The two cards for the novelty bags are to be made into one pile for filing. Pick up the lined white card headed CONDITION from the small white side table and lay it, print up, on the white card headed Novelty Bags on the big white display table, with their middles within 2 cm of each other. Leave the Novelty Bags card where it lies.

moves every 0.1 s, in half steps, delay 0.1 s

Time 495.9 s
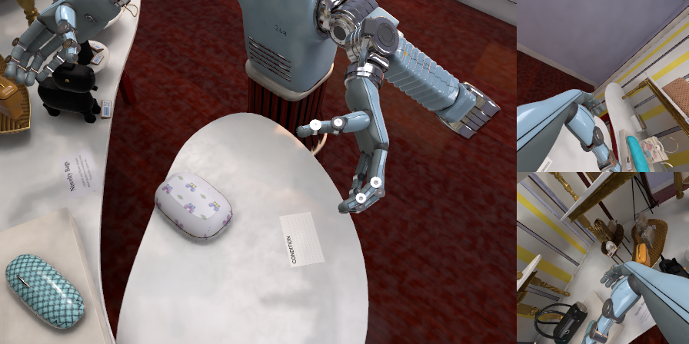C555 R421615386497523403410542513108t516523626i525655627m507655627r489656622l472656603e422609484 L537626343411516456454470583108t516477626i525345627m507345627r489344622l472344603e619651397

hold
L500498500
L496496498498502499500
L490492497493506496500
L485486494488508496500
L480480491485512494500
L474472489480514491500
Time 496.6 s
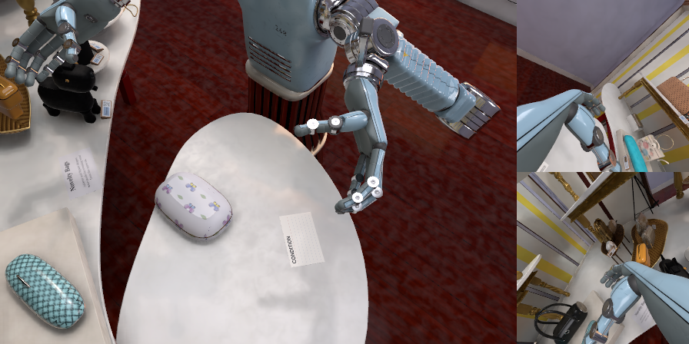C555 R421615386497523403410542513108t516523626i525655627m507655627r489656622l472656603e422609484 L534623342410516460457476587108t516477626i525345627m507345627r489344622l472344603e619651397

L470468489474516489500
L467464489468518488500e492512498
L464458490463520485500e496518498
L461456493457522479500e492512498
L456454497451520477500e493510496
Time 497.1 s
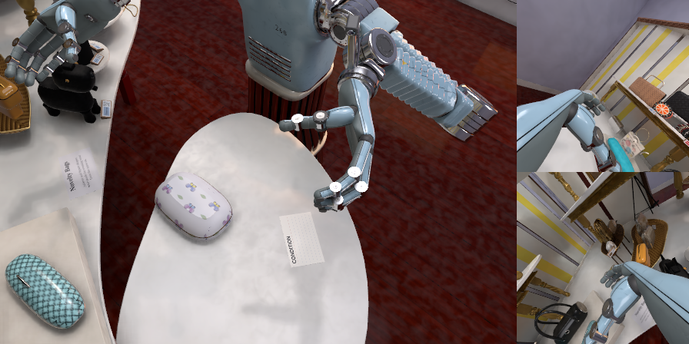C555 R421615386497523403410542513108t516523626i525655627m507655627r489656622l472656603e422609484 L526615339406517470470503595108t516477626i525345627m507345627r489344622l472344603e618652396

L455452503446520474500e495510497
L454456510439520470500e496512498
L453462516432518466500e496514498
L451470524427516463500e490516497
L450480535420514462500e490516497
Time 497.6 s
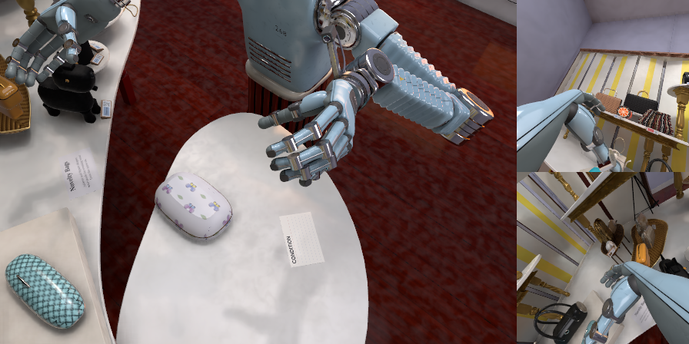C555 R421615386497523403410542513108t516523626i525655627m507655627r489656622l472656603e422609484 L512603341408531475499563578108t516477626i525345627m507345627r489344622l472344603e616655395

L448494543415514460500e490516497
L448512547411512458500
L450528553409512459500
L450550557404514459500
L452570561403516458500
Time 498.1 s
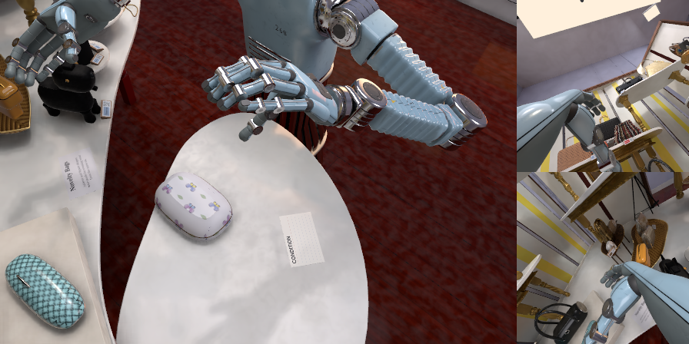C555 R421615386497523403410542513108t516523626i525655627m507655627r489656622l472656603e422609484 L499606353418536455538592506108t516477626i525345627m507345627r489344622l472344603e614658394

L451590562403518458500e489506492
L446610560402526455500e479492480
L444634550401534448500e469478468
L455654537402538441500e463468463
L474654536406546442500e461458462
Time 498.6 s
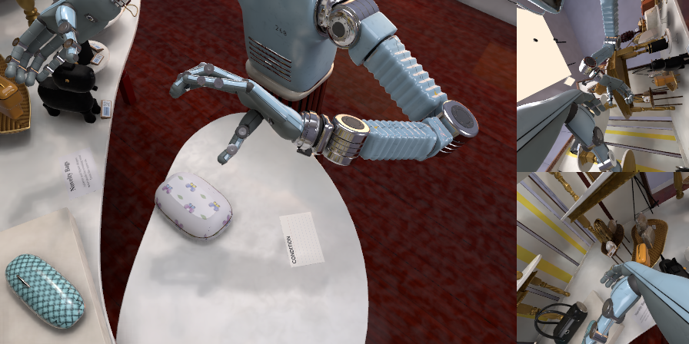C555 R421615386497523403410542513108t516523626i525655627m507655627r489656622l472656603e422609484 L485635367419523446558535426108t516477626i525345627m507345627r489344622l472344603e607657388

L493626544413554447500e457452461
R501498503 L506594544421556454500e458446464
L521574529428556457500e456448468
L536562510434554458500e464446474
L548552491441550458500e464448479
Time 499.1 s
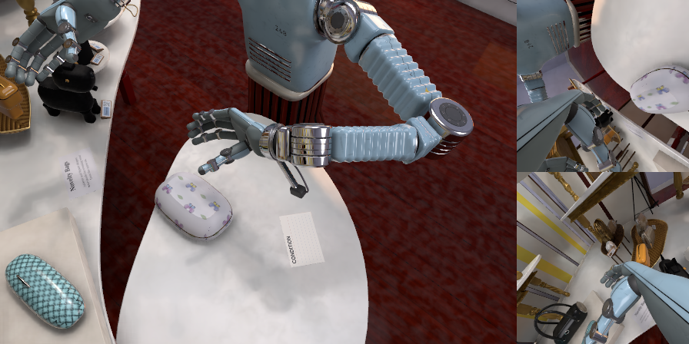C555 R421615386497523403410542513108t516523626i525655627m507655627r489656622l472656603e422609484 L485665377408527472510448415108t516477626i525345627m507345627r489344622l472344603e596643380

L556542475445544458500e470452484
L560528464450540458500e473450488
L563516458456536459500e480456491
L564502457462530460500e485460494
L562494456466524462500e484462496
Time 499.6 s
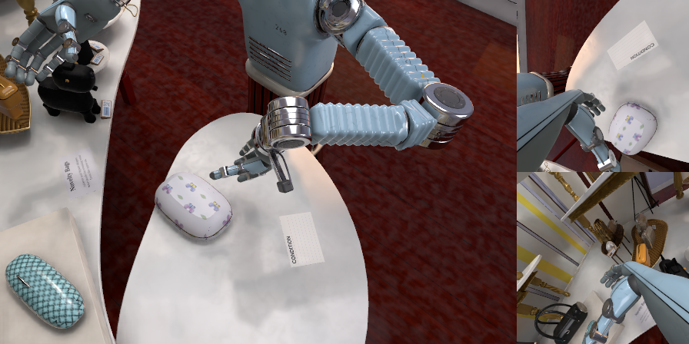C555 R421615386497523403410542513108t516523626i525655627m507655627r489656622l472656603e422609485 L500674370414550489461422451108t516477626i525345627m507345627r489344622l472344603e591632377

L557484456471520464500e488468496
L554480463476516469500e488470501
L546482468481514472500e491476500
L539480473485510476500e493478501
L531482480487506482500e499484502
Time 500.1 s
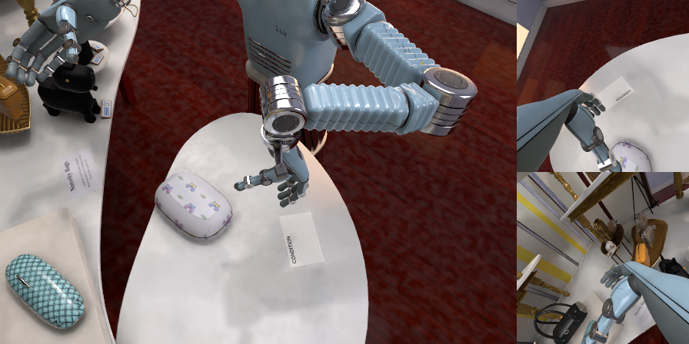C555 R421615386497523403410542513108t516523626i525655627m507655627r489656622l472656603e422609485 L518671358433573488428432483108t516477626i525345627m507345627r489344622l472344603e588622377

L523486487491504486500e496492500
L516490491494502490500e497490501
L507494495e497492501
hold
L499500502500500500500
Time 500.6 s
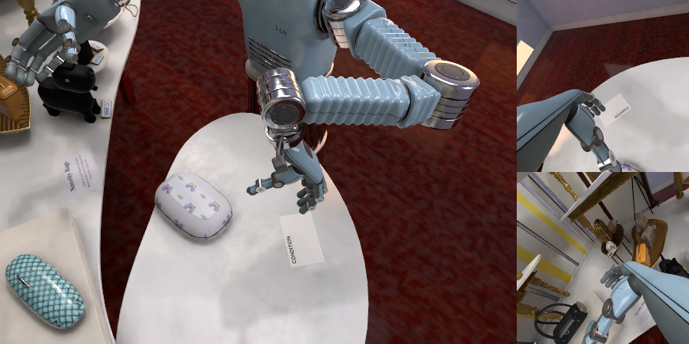C555 R421615386497523403410542513108t516523626i525655627m507655627r489656622l472656603e422609484 L523669355440579485422438489108t516477626i525345627m507345627r489344622l472344603e588620377

hold
hold
hold
L496518500t500497500i500504500m500504500r500504500l500502502
L487540500t500492502i500512500m500512500r500512500l500509503
L480560499t500490502i500512500m500512500r500512500l500509503
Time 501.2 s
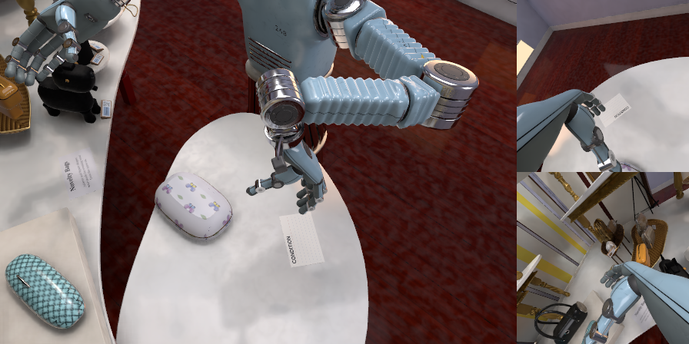C555 R421615386497523403410542513108t516523626i525655627m507655627r489656622l472656603e422609484 L522671355440579485422438490108t516475627i525347627m506347627r489347622l472345604e587622377

R500500500 L479570498t500491501i500499500m500499500r500505500l500504500
L480568499t500492502i500504501m500502500r500503500l500502499
L483560498t500499500i500504500m500504500r500502500
L486546497t500498499i500504500m500505500l500502500
L489534499m500501500
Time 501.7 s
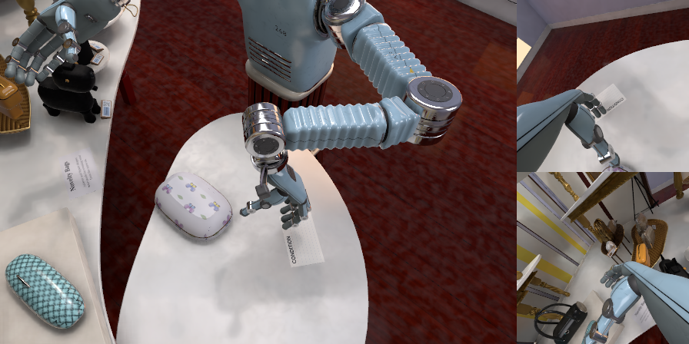C555 R421615386497523403410542513108t516523626i525655627m507655627r489656622l472656603e422609484 L517688354440579485422439490092t516465629i525357628m506356627r489357622l472355606e583629375

L495518502t500493499i500504500m500502500
L499506502t500498499i500501499m500501500
L502500501500502500500t500498500i500503500m500502500
Lt500502500i500498500m500499500
L500498500500500500500t500501500i500499500m500499500
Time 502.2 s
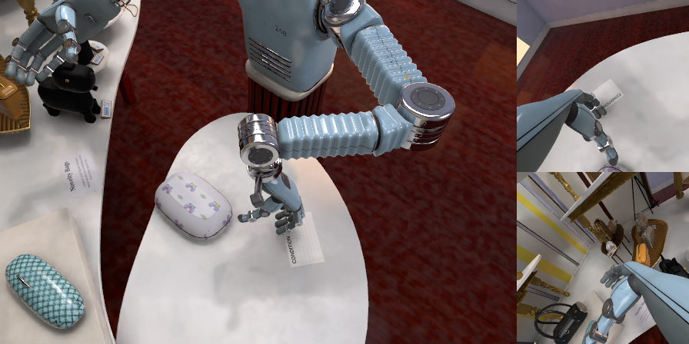C555 R421615386497523403410542513108t516523626i525655627m507655627r489656622l472656603e422609484 L515692354440579486422438490086t516462627i525360627m506359627r489357622l472355606e582631374

Lm500499500
hold
Lm500501500
L499502502
L498506504
L495508504
L495508504
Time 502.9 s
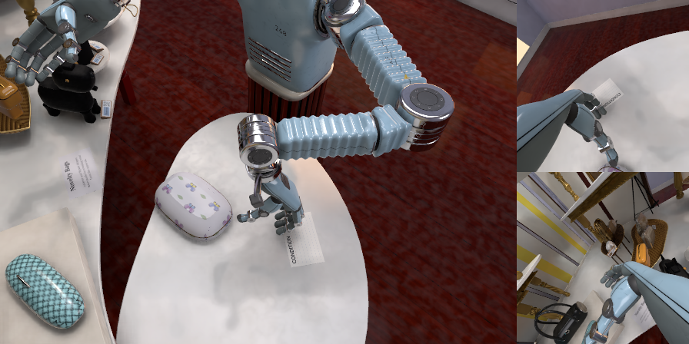C555 R421615386497523403410542513108t516523626i525655627m507655627r489656622l472656603e422609484 L515693354440579486422438490088t516463627i525359627m506359627r489357622l472355606e582631374

L496510503
L499510502
L499510502
L499510502
L499510502
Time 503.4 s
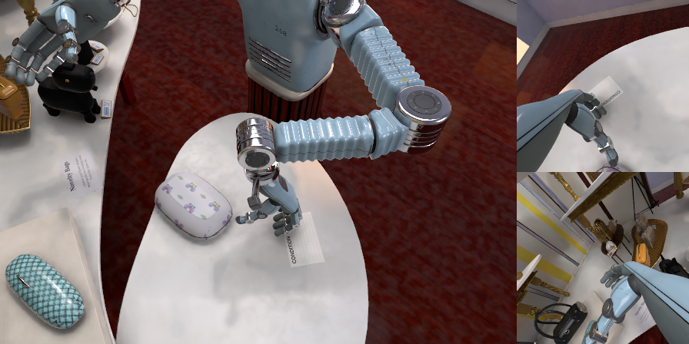C555 R421615386497523403410542513108t516523626i525655627m507655627r489656622l472656603e422609484 L514696354440579486422439490088t516463627i525359627m506359627r489357622l472355606e581633374

L500510500
L502512501
L502512501
L500510500
L500498500m500499500
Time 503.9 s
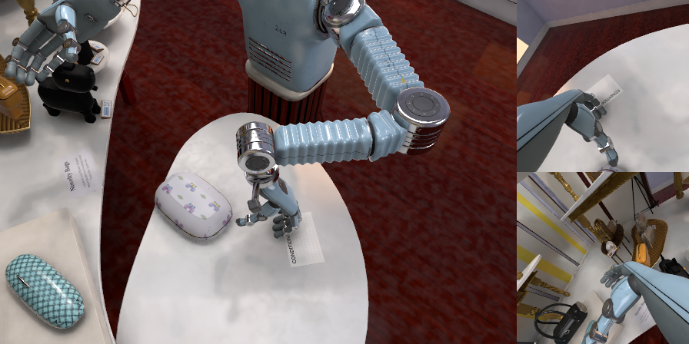C555 R421615386497523403410542513108t516523626i525655627m507655627r489656622l472656603e422609484 L515699355440579486422439490086t516463627i525360627m506360627r489357622l472355606e581634374

Li500498500m500498500
hold
hold
hold
hold
L508504502
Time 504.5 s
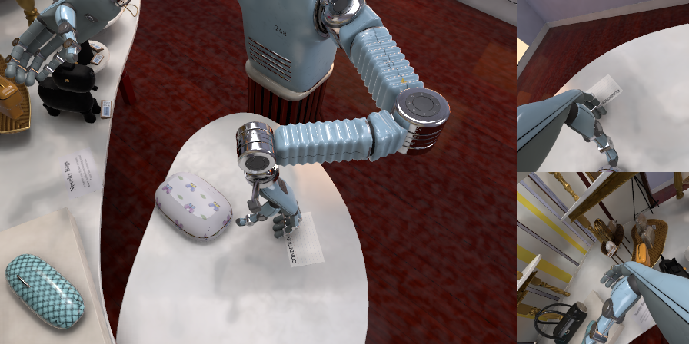C555 R421615386497523403410542513108t516523626i525655627m507655627r489656622l472656603e422609484 L514698354440579486422439490088t516463627i525359627m506359627r489357622l472355606e581634374

L516508504
L528508506
L541506508
L545506508i501496500m500496501
L548506507i501495500
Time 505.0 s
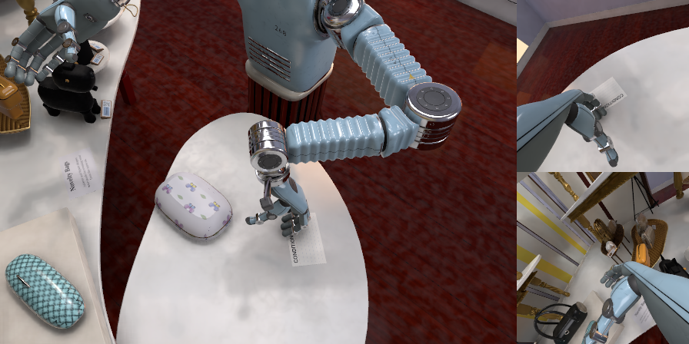C555 R421615386497523403410542513108t516523626i525655627m507655627r489656622l472656603e422609485 L521699356440579486422438490085t516463627i525362628m506362627r489358622l472355606e586632375

R500500500 L545506508i501494499m500495500
L547506509m500494500
L547506509i500493499
L547506509i500493499m500493500
L547506509
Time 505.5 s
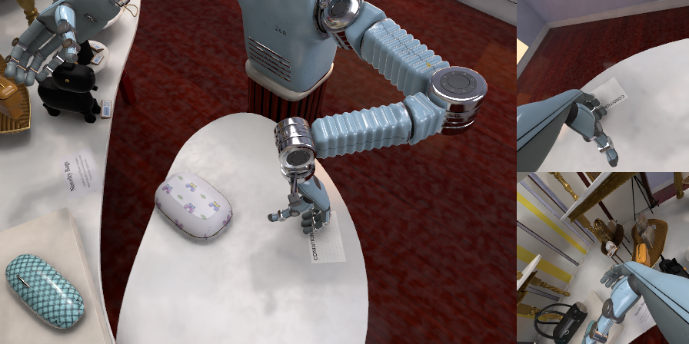C555 R421615386497523403410542513108t516523626i525655627m507655627r489656622l472656603e422609485 L534699358440579485422438490086t516463627i525360628m506361628r489358622l472355606e599626381

L547506509m500493499
L547508509i500493499m500493499
R503498499 L545508508i500493498m500493499
L541508508
L533508506m501493499
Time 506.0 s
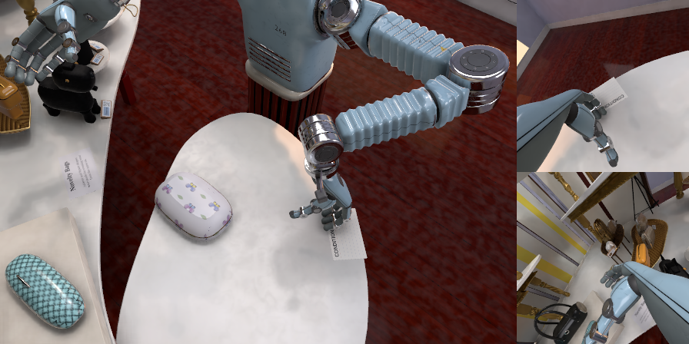C555 R421615386497523403410542513108t516523626i525655627m507655627r489656622l472656603e422609485 L544698360440579485422438490087t516463627i525359627m506359627r489358622l472355606e606621387

L520508504
hold
Lm500494500
L502508501
Li501496500
L502504501t500494501i501506501m500505501r500507500l500507500
L500488500t500489501i500513501m499512501r500512500l500512500
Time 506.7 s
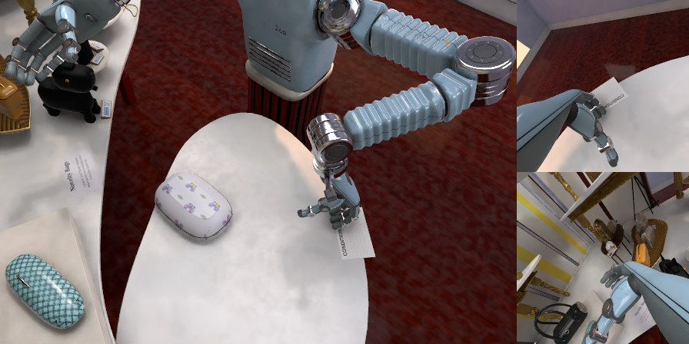C555 R421615386497523403410542513108t516523626i525655627m507655627r489656622l472656603e422609484 L547698360441579486421439490089t516463627i525357627m507358627r489358622l472355606e609619389

L504472502500500504500t500489500r500512500l500511500
L534474513497494514500t500490500i500512500m500512500r500512500l500511499
L567488524495488522500t500489500i500511500m500512500r500512500l500511500
L587494532496486529500t500488500i500512500m500512500r500512500l500511500
L593494533495486531500t500489499i500512500m500512500r500511500l500511500e543410633
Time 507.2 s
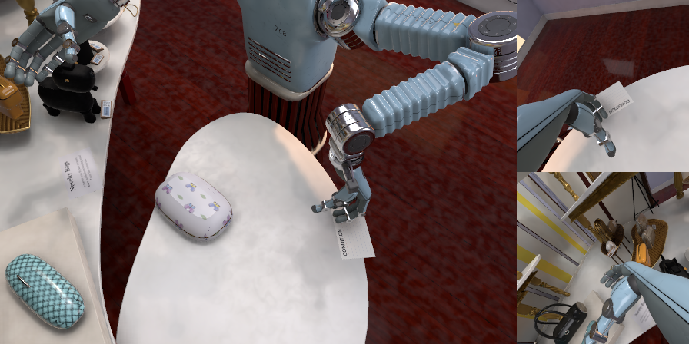C555 R421615386497523403410542513108t516523626i525655627m507655627r489656622l472656603e422609484 L554694362434573481428432488058t516449628i525375628m506374628r489376622l472373606e615608400

L593492533494484533500t500490499i500505500m500505500r500505500l500505500e533434630
L587494532495484531500t500497500i500505500m500505500r500504500l500504500e528460619
L574496528495486527500t500496500m500503500
L558504524496488525500t500499500m500501500e504480561
L543516516495492527500t500498499m500502500e488474527
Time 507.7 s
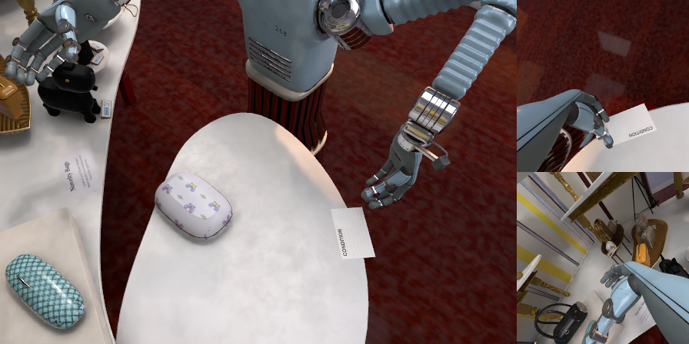C555 R421615386497523403410542513108t516523626i525655627m507655627r489656622l472656603e422609485 L578692371418547466456412483033t516436627i525387628m506386628r489387622l472384606e624591436

L536534510490496528500e508508515
L524550506486500531500e540554519
L512558504485502533500e550578517
L503558504486500531500e543582513
L498552504486500531500e535582514
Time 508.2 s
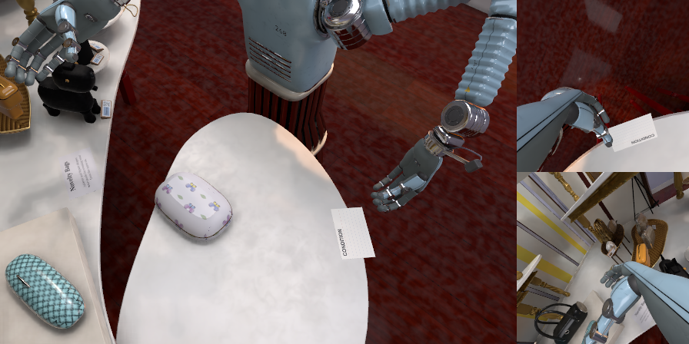C555 R422615386497523403410542513108t516523626i525655627m507655627r489656622l472656603e422609485 L585700372410519461482402492031t516435627i525387628m506388628r489387622l472384606e631601440

L486542497488500523500e521562495
L469530490494500511500e504530466
L460520486e495504454
L465508486e489494456
L478502491e491492470
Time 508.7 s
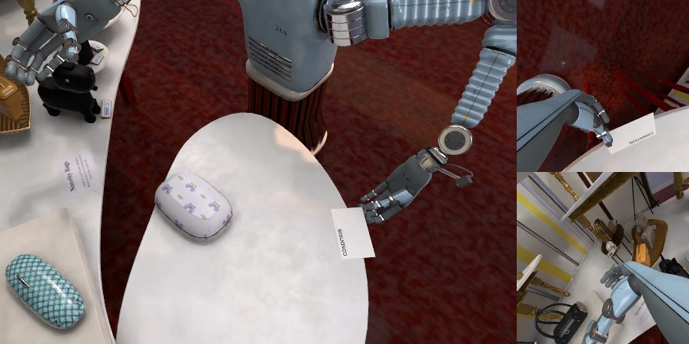C555 R421615386497523403410542513108t516523626i525655627m507655627r489656622l472656603e422609484 L578710370409500459500400500030t516434627i525387628m506388628r489387622l472384606e635614434

L490500497500500500500e496494486
L497498501
hold
hold
hold
